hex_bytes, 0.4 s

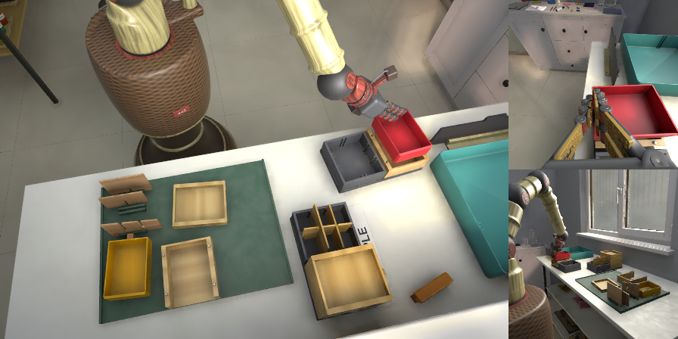R 383 745 576, 74 64 19, 29 -5 -96, 2. Camera 853, -1 88 47, 100 1 0

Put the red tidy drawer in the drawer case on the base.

7A980184C800800800FFF
